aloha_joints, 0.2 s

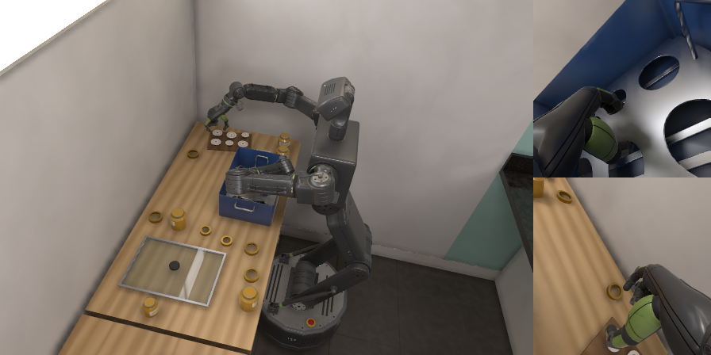R joints 68 51 -57 90 76 -68 1, 573 -248 171, -1 0 -100, 84 54 -1, 41, tips 15 7 120, 16 83 117, 6 44 75, -10 40 66, -21 39 60. L joints 78 -1 -116 120 34 -107 130, 328 -36 24, 14 6 -99, -99 -7 -14, 32, tips 14 -23 123, 24 -71 124, 7 -68 124, -10 -43 56, -22 -41 51. Torso joints 468. Base. Camera 101 1281 1348, 10 -73 -68, -97 -21 9
[1.361, -0.017, -2.031, 2.093, 0.588, -1.863, 2.267, 0.33, 0.014, -0.023, 0.123, 0.024, -0.071, 0.124, 0.007, -0.068, 0.124, -0.010, -0.043, 0.056, -0.022, -0.041, 0.051, 1.195, 0.888, -1.003, 1.565, 1.325, -1.193, 0.015, 0.43, 0.015, 0.007, 0.120, 0.016, 0.083, 0.117, 0.006, 0.044, 0.075, -0.010, 0.040, 0.066, -0.021, 0.039, 0.060, 0.468, 0.000, 0.000, 0.000]

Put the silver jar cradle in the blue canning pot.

[1.368, -0.014, -2.017, 2.102, 0.598, -1.872, 2.262, 0.72, 0.015, -0.003, 0.124, 0.024, -0.090, 0.125, 0.006, -0.091, 0.124, -0.010, -0.041, 0.061, -0.021, -0.039, 0.055, 1.151, 0.910, -1.026, 1.605, 1.132, -1.164, 0.312, 0.36, 0.015, 0.013, 0.110, 0.016, 0.080, 0.111, 0.006, 0.044, 0.075, -0.010, 0.040, 0.066, -0.021, 0.039, 0.060, 0.468, 0.000, 0.000, 0.000]
